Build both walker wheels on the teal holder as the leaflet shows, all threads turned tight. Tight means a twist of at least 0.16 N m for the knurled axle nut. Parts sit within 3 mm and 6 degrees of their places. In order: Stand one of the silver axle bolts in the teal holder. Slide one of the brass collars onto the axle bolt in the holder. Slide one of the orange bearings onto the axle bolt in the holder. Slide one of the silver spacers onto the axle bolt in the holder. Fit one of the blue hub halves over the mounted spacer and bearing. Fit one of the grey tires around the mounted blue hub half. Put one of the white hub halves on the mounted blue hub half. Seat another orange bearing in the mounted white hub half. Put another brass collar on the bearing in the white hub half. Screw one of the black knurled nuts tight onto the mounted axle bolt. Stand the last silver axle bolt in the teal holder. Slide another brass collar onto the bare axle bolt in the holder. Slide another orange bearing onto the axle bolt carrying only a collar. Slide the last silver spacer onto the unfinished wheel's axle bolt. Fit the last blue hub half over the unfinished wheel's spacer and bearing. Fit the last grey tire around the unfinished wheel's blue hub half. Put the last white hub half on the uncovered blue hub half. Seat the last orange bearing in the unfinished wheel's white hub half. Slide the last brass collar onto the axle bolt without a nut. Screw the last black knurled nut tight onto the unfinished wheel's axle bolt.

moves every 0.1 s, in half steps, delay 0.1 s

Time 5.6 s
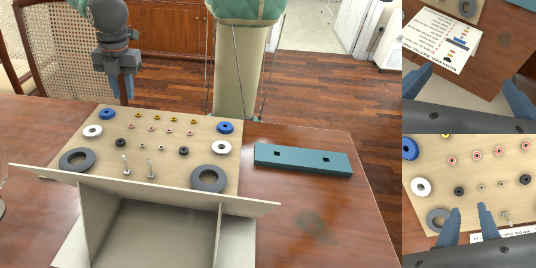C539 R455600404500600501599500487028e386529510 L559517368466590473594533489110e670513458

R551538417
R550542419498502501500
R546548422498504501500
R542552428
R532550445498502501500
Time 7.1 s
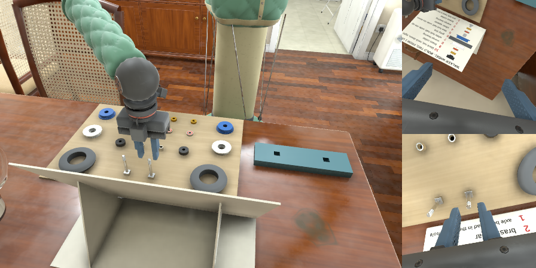C539 R471619377500600500599500484028e409540486 L560517368465590472594533489110e670513458

L503496503
hold
R502496501
R502504501
R502516501
R502526501
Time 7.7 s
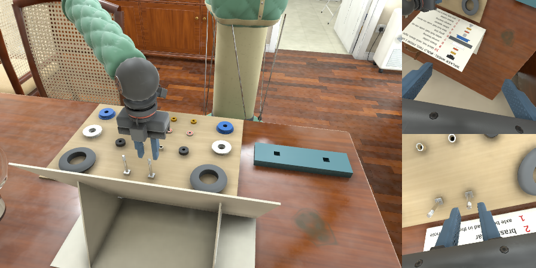C539 R471621377500600500599500484028e410541486 L560516368465590472594533489110e670513458

R501528502
R501524502
R501512502
R502504501
hold
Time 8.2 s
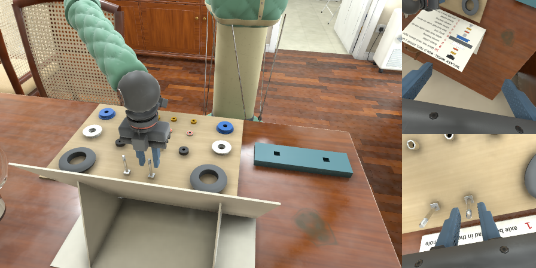C539 R471627377500600500599500483028e410543486 L560516368465590472594533489110e670513458

hold
R501496502500500500472
hold
hold
hold
hold
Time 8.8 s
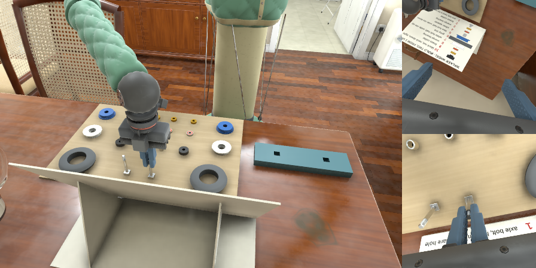C539 R471627377500600500599500483006e411543486 L560516368465590472594533489110e670513458

hold
R505492503
R516476506
R533460507
R563452509
R589458514
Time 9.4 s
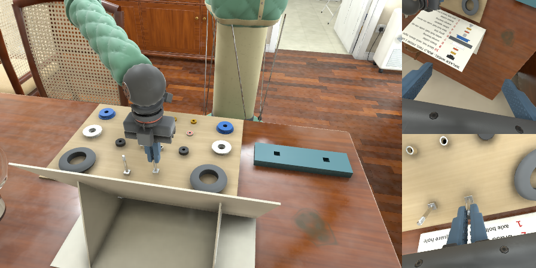C539 R480620378500600500599500484006e412541484 L560516368466590472594533489110e671513458

R604468514e555496459
R608474515e559496458
R606478515
R604484516
R609484516
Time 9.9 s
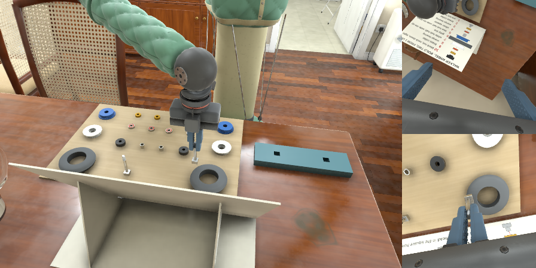C539 R506615381499600500599501483006e423538476 L560517368465590472594533489110e670513458

R608486515
R604490516
R609492516
R604494516
R606494515
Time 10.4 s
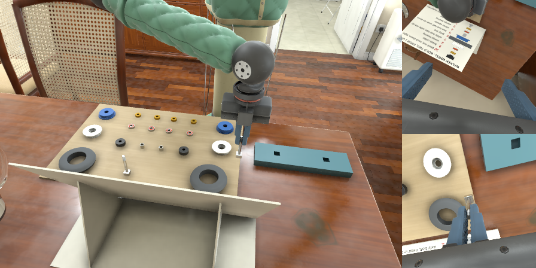C539 R538613385499600501599501483006e440539467 L560516368465590472594533489110e670513458

R606496515
R606498515
R609502516
R603502516
R603504516
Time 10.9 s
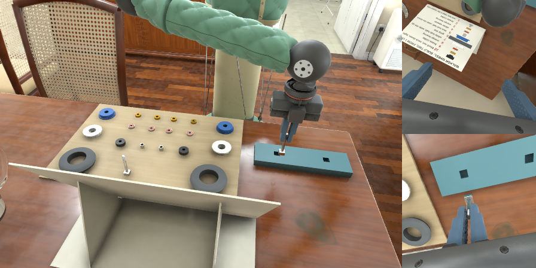C539 R565614388499600501599501483006e461541460 L561516368465590472594533489110e670513458

R604508516
R603514516
R598518515
R581520512
R557520511
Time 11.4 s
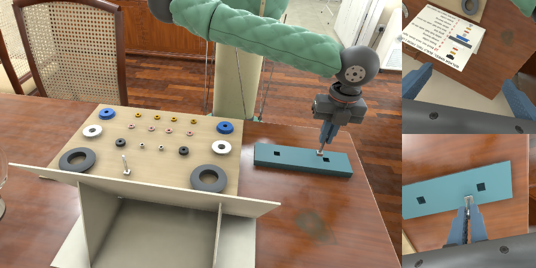C539 R593620392499600501599501483006e484545456 L561517368465590472594533489110e670513458

R527512507
R507502504
hold
hold
hold
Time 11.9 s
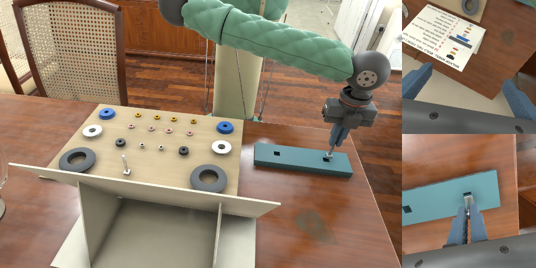C539 R596621392500600500599500483006e487546456 L560516368465590472594533489110e670513458

hold
R497496503
R495496504
hold
hold
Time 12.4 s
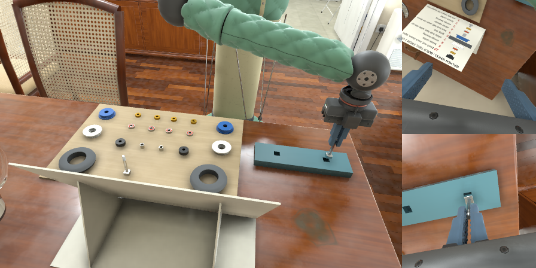C539 R595621393500600500599501484006e487546456 L560517368465590472594533489110e670513458

hold
hold
R499504502
R497510503
R497514503
R496512501
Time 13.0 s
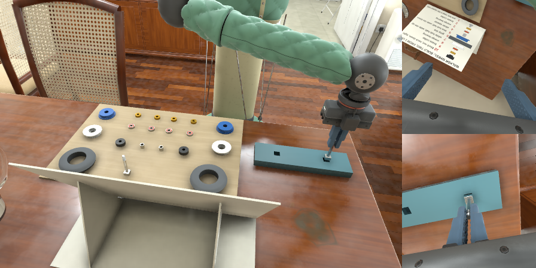C539 R595623393499600500599501483006e487547457 L560516368465590472594533489110e670513458

R498512501
R499508502
R499504502
hold
hold
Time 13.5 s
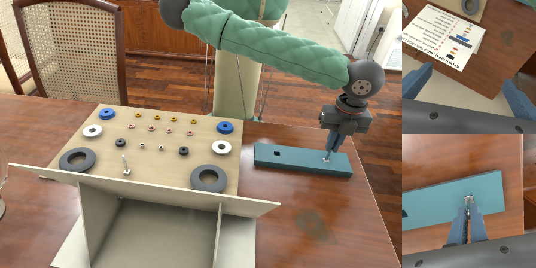C539 R595626392499600500599501483006e488548457 L560516368465590472594533489110e670513458

hold
R499496502500500500517
hold
hold
hold
R499484502
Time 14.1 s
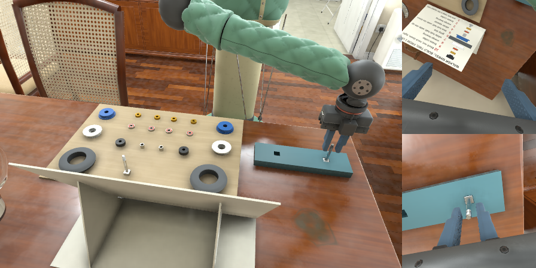C539 R595626392499600500599501483023e488548457 L560516368465590472594533489110e670513458

R497460505
R475448514499500498511
R440454530
R410470543
R401484547
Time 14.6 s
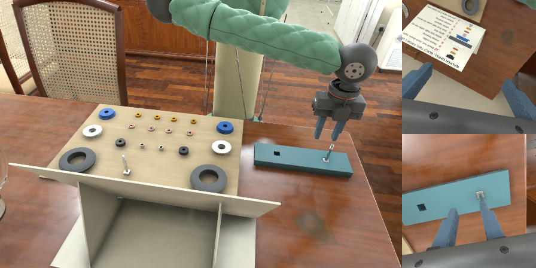C539 R584617398500600500599500484034e473543458 L560516368465590472594533489110e670513458

R402496549
R404500549
R406504548
R404506549
R400508550
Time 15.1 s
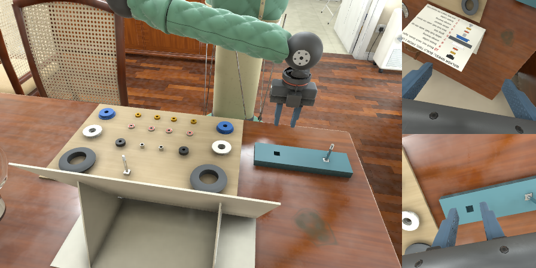C539 R558617410500600500599500484034e445543465 L561517368465590472594533489110e670513458

R401508547
R403512547e424500539
R404514549e425502543
R404516549
R406516548
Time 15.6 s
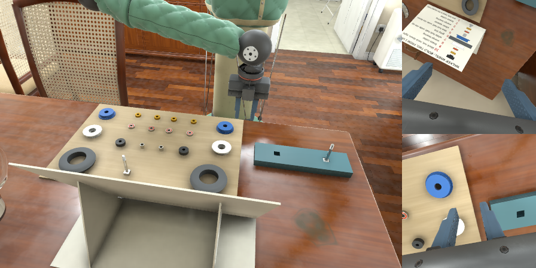C539 R529622424500600500599500484034e420542478 L560516368465590472594533489110e670513458

R406520548
R409522547
R409526545
R409530545
R422532539
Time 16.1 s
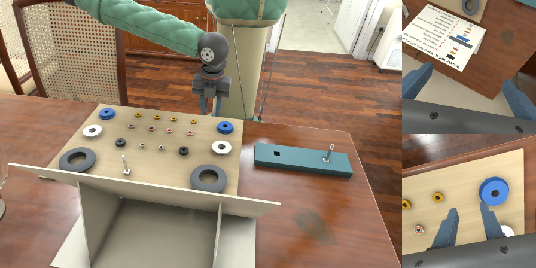C539 R507628435500600500599500484034e399544496 L560516368465590472594533489110e670513458

R440532532e467504537
R464522521e485506519
R486508508e497508505
R499500502
hold
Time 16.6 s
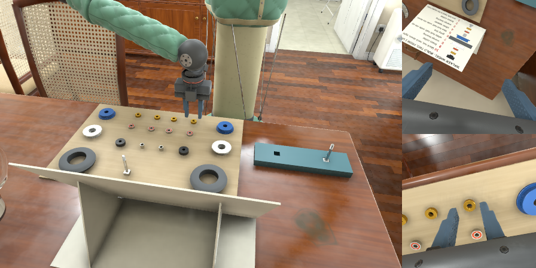C539 R497634440500600500599500484034e393544503 L560516368465590472594533489110e670513458

hold
hold
hold
R504496501
hold
hold
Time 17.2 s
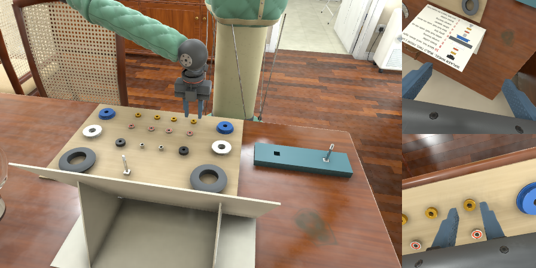C539 R498633440500600500599500483034e393544503 L560516368465590472594533489110e670513458

hold
R501506502
R501516502
R502520501
R502518501
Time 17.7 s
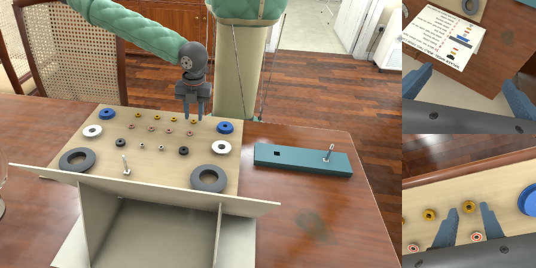C539 R498637439500600500599500483034e394546503 L560516368465590472594533489110e670513458

R501512504
R501508504
hold
R502498501
R502496501498500501479
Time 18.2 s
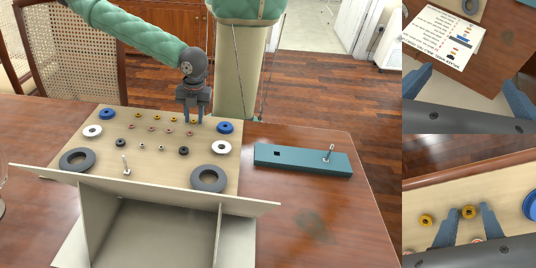C539 R498639440500600500599500483034e394547503 L560516368465590472594533489110e670513458

hold
hold
hold
hold
hold
hold
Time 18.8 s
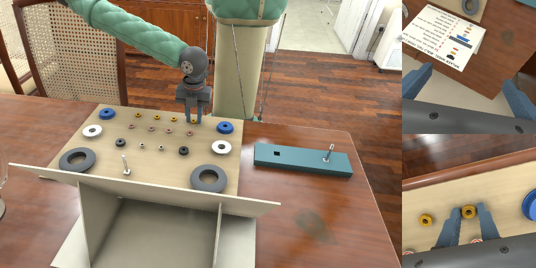C539 R498639440500600500599500483020e394547503 L560516368465590472594533489110e670513458

hold
R502494501
R512478497
R526458490
R550450479
R572450469
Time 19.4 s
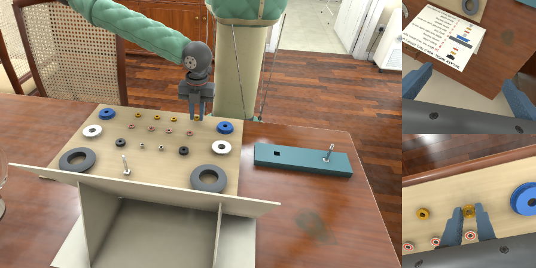C539 R505631436500600500599500484020e397545499 L560516368466590472594533489110e670513458

R586454461e575492426
R592460457
R590468459
R588470460500500500500
R590472459
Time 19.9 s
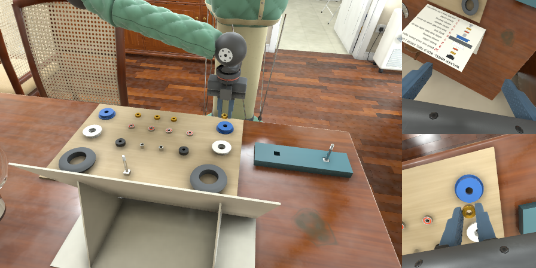C539 R530622424500600500599500483020e416543482 L560517368465590472594533489110e670513458

R594472458
R592476459
R594476456
R590480457
R592478459e603496454
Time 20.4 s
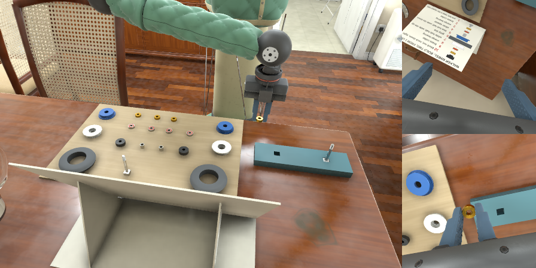C539 R555617412500600501599500483020e440543468 L560517368465590472594533489110e670513458

R592480459
R590480457
R590484457
R590486459
R592488459
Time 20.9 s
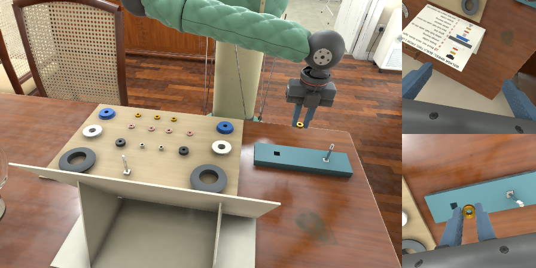C539 R581613400500600501599501483020e466541458 L560516368465590472594533489110e670513458

R588490458
R572496467
R553498476
R526498488
hold
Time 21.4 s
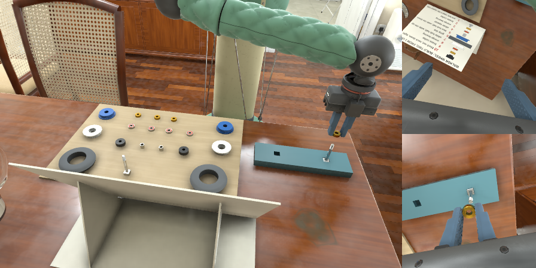C539 R596612393500600500599500484020e486541456 L560516368465590472594533489110e670513458

R496498501
hold
hold
hold
R497498503
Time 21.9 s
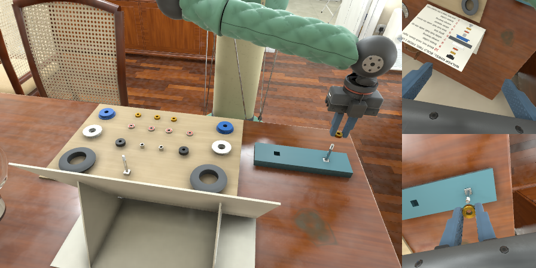C539 R596613392500600500599500484020e486541456 L561516368465590472594533489110e670513458

hold
hold
hold
hold
hold
R497510503
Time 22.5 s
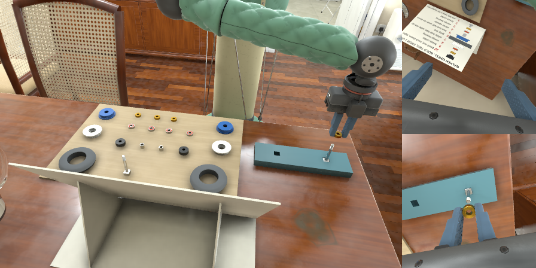C539 R595613393500600500599500484020e486541456 L560516368465590472594533489110e670513458

R496524501
R496530501
R499528502
R499522502
R499516502
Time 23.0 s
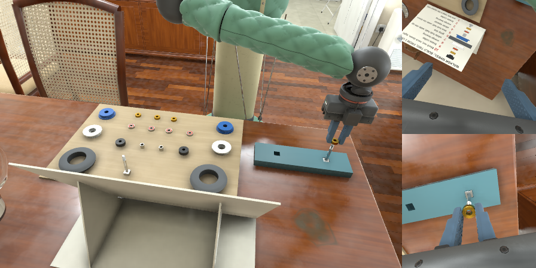C539 R595620392500600500599500484020e487545456 L560517368465590472594533489110e670513458

hold
R499500504
hold
hold
R498520501
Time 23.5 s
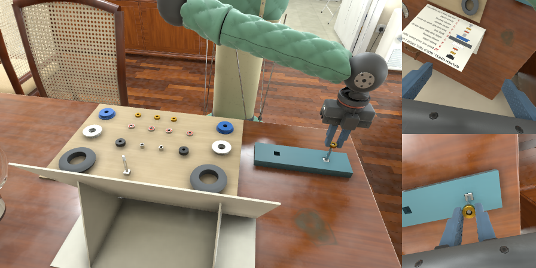C539 R595622393500600500599500484020e487546456 L560516368465590472594533489110e670513458

R498544501
R499556502
R499548502
R499534504
R499514502500500500511
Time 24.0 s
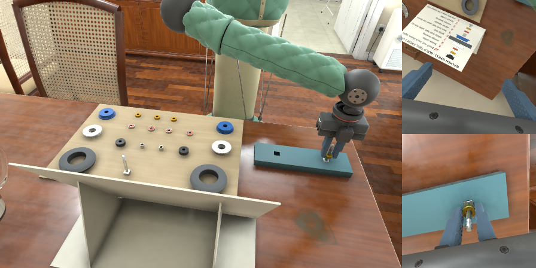C539 R595634393500600500599500484020e489552457 L560517368465590472594533489110e670513458

R497504503
hold
R499496502
R498492501
R499472502
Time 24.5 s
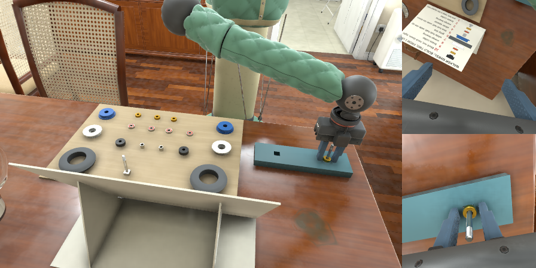C539 R595636393500600501599500484031e489553458 L560516368465590472594533489110e670513458

R499448502
R495422504
R483412507500500500505
R453432516
R420462525
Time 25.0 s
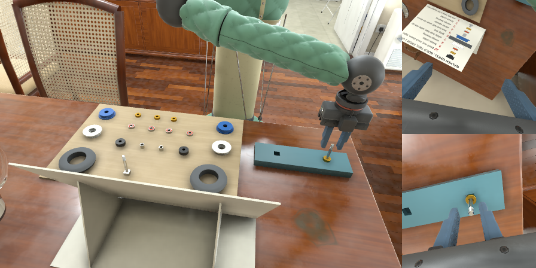C539 R590618394500600500599501484036e481543456 L560516368465590472594533489110e670513458

R403482530
R399492531
R401500533500500500500
R399502533
R403504532
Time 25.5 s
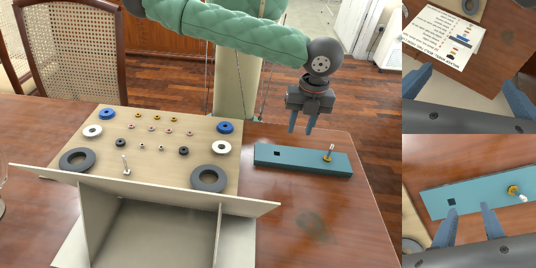C539 R566617401500600500599500484036e454541462 L560517368465590472594533489110e670513458

R403508532
R399510533
R401512533
R403512530
R403514532
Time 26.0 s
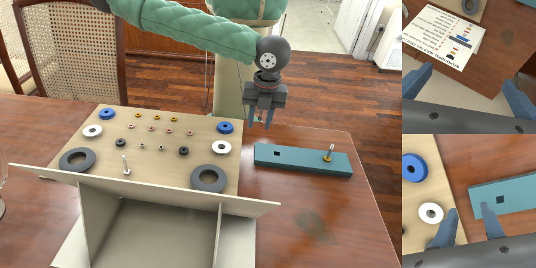C539 R538620410500600500599500484036e430542473 L560516368465590472594533489110e670513458

R401516533
R405518532
R403520530
R407524531
R407528531
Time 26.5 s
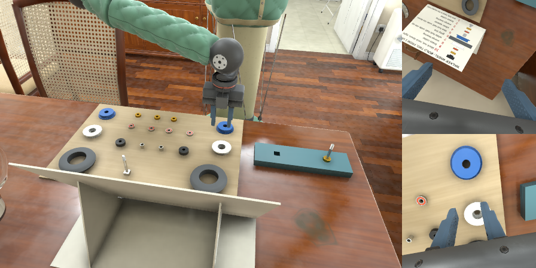C539 R514625417500600500599500484036e409543488 L560516368465590472594533489110e670513458

R413530529
R432530524e464506535
R453530516
R477516509
hold
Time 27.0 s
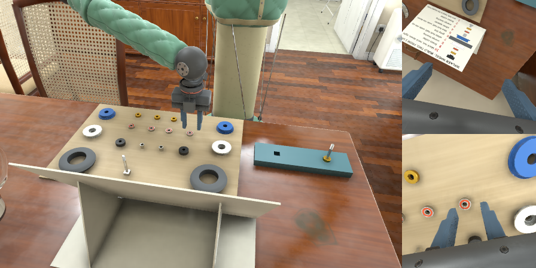C539 R495634423500600500599500484036e398544498 L560516368466590472594533489110e670513458

R501496502
hold
R501498502
R502504501
R502512501
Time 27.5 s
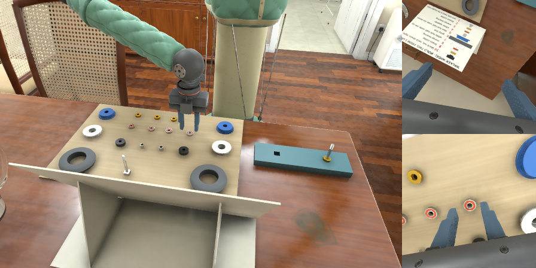C539 R495634424500600500599500483036e398545498 L560516368465590472594533489110e670513458

R502516501
R501516502
R501512502
R502508501
hold
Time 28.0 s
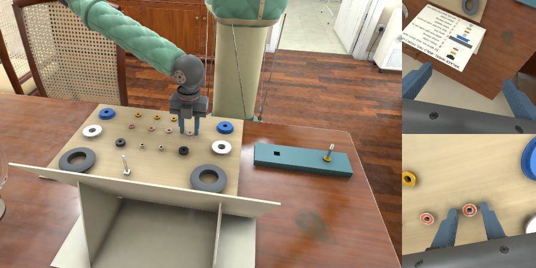C539 R495639423500600500599500483036e399547498 L560516368465590472594533489110e670513458

R501500504
R501498504500500500479
hold
hold
hold
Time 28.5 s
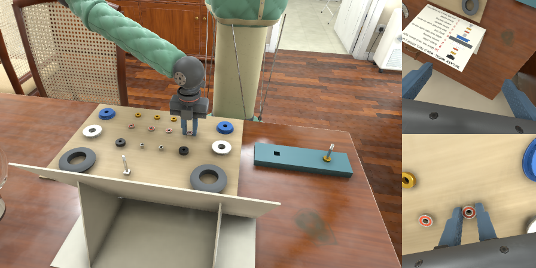C539 R495639424500600500599500484021e399547498 L560516368465590472594533489110e670513458

R502492501
R512476499500500500493
R526458495500500500504
R550450486
R573450479
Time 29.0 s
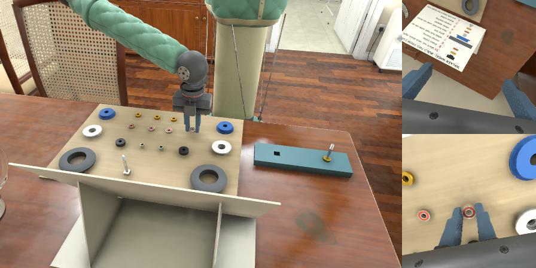C539 R500633422500600500599500483021e402545494 L560516368466590472594533489110e670513458

R590454474
R592462473
R592466473
R593468475e579496442
R594470473
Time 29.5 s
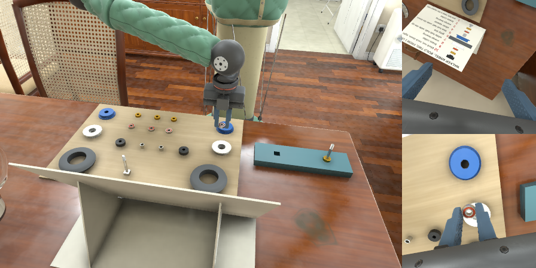C539 R527622413500600501599500483021e419543479 L560517368465590472594533489110e670513458

R596472472
R596476472
R596476472
R594478473
R594478473
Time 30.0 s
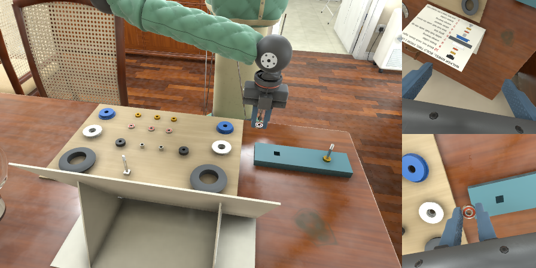C539 R553617405500600501599500483021e442542467 L560517368465590472594533489110e670513458

R594480473
R594482473
R594484473
R596484472
R594488473
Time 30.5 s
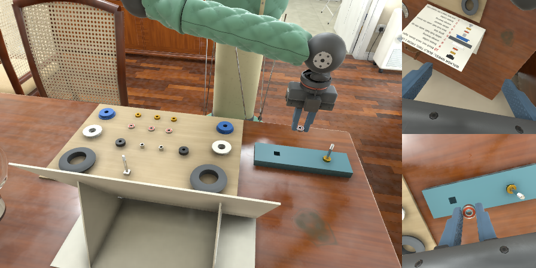C539 R580613397500600501599501483021e467541458 L561516368465590472594533489110e670513458

R588492474
R574494481
R554498486
R527498492
hold
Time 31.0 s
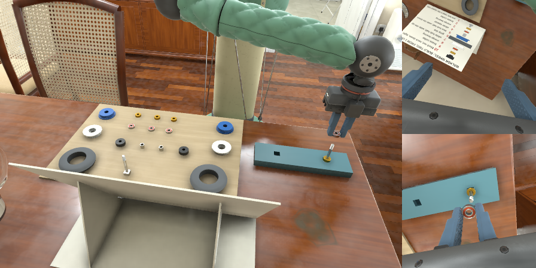C539 R595613392500600500599501483021e486541456 L560516368465590472594533489110e670513458

R496496501
hold
R499500502
R499512502
R497524505
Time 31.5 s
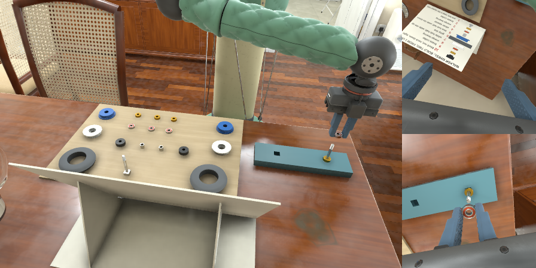C539 R595614392500600500599500484021e486542456 L561516368465590472594533489110e670513458

R497530505
R497528503
R499522502
R499516502
R499508502
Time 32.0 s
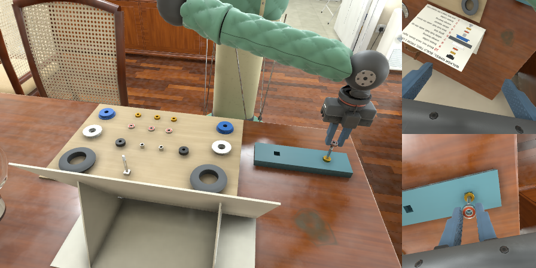C539 R595622393500600500599500484021e487546456 L560517368465590472594533489110e670513458

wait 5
R499494502
hold
hold
hold
R497516503
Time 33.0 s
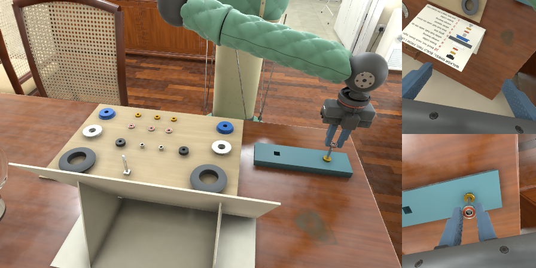C539 R595622393500600500599500484021e487546456 L560516368465590472594533489110e670513458

R497536503
R499546502
R499542502
R499530502
R499514502498500501511
